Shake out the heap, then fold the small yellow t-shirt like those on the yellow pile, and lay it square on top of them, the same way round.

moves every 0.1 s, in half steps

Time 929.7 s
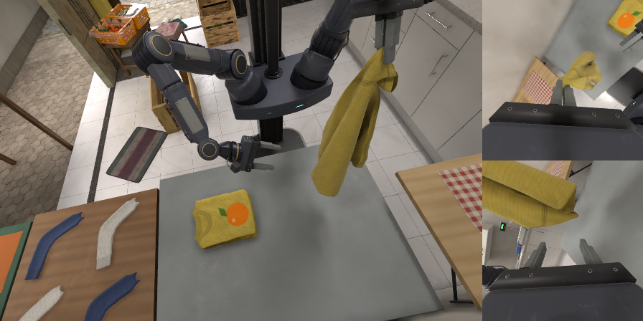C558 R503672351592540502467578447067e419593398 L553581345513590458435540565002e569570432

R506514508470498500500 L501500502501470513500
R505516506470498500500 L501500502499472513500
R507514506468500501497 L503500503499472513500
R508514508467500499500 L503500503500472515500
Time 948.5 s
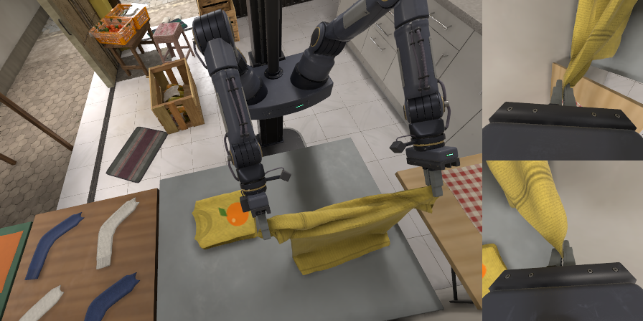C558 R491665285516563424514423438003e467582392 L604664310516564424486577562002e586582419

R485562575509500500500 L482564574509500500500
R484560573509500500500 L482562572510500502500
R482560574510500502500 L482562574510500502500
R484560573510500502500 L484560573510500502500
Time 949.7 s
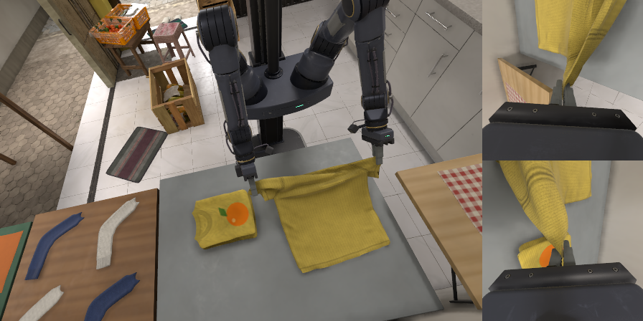C558 R480700332514577438516437424003e469580394 L594700357513577438484563576002e562582413

R480538588511500504500 L480538588512500501500e476512486
R480534588512500503500 L480534588512500501500e478514486
R481532590512500501500 L481532590510500502500e485516485
R482528587510500502500 L480528588511500504500e491516484
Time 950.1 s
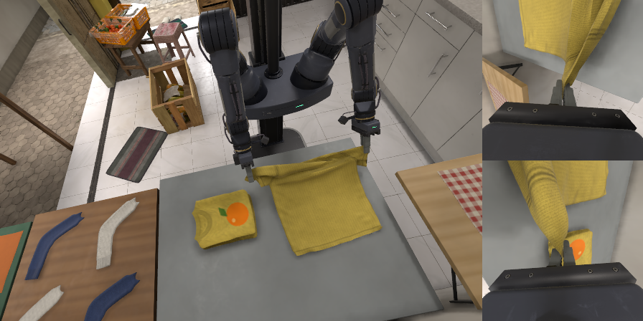C558 R477707350512582444517443420003e470582393 L590707375512582444483558580002e558585410

R484522577508500503500 L483524575510500502500e493516485
R488514556507500501500 L488516556507500501500e495512489
R493508529 L494508531e499508494
Le499502498
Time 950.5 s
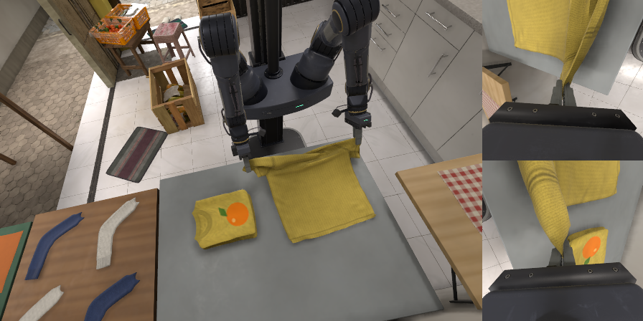C558 R474711362511585448518447417003e470583391 L587711386511585448482553583002e556588407

hold
R501498502
hold
hold
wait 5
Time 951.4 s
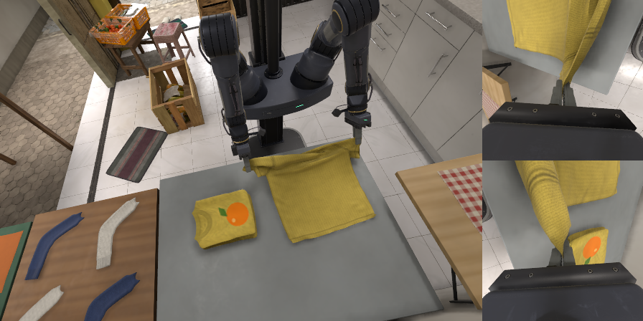C558 R474711362511585448518447417003e470583391 L587711387511585448482553583002e556588407

R497484517507500501500 L497484517507500501500
R491470535514500502500 L493470534514500502500
R488456547520500506500 L491458548520500506500
R487456550525500506500 L490458552527500508500
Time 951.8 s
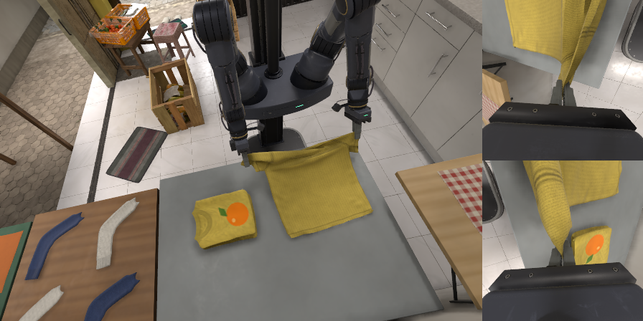C558 R472706367510589455519454413003e467576400 L586706392509589455481546587002e560579417

R489464544529500507500 L492464547530500509500
R491478535531500506500 L494476536529500507500
R495488522529500507500 L498488521528500505500
R498500510527500506500 L501500508526500504500
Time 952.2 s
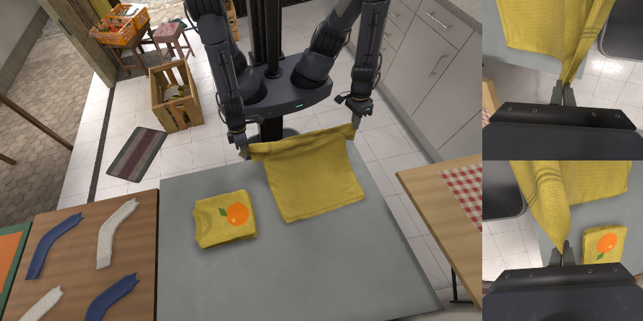C558 R471701374506596474520473406003e462569411 L585701399505596474480526594002e579569437

R501522493522500505500 L504520494521500504500
R504540479517500503500 L504538481517500503500
R507546471510500502500 L504546470510500502500
R506542469 L506544469
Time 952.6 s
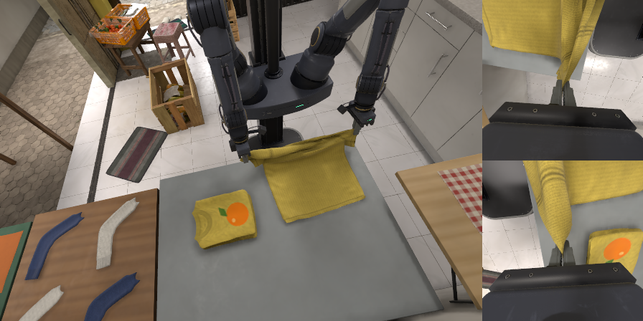C558 R472707370503599486521486403003e464575402 L586707395503599486479514597002e588575430

R506538469 L507540471
R506538469 L508538468500500500500
R507538466 L508536464
R509536465 L507534466
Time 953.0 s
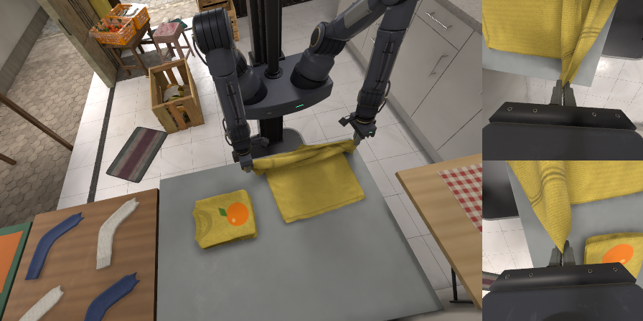C558 R473716363503599487521486403003e467582392 L588716388503599487479514597002e589583419

R507528471 L505528472
R504518481 L504520481
R502508490 L502510490
hold
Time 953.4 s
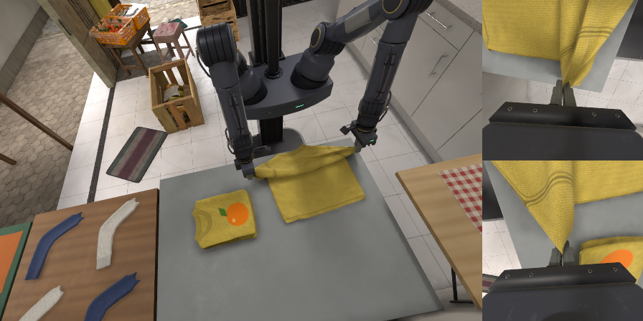C558 R474720359503599486521486403003e468587387 L588720384503599486479514597002e589587414

hold
hold
L501498502
hold
hold
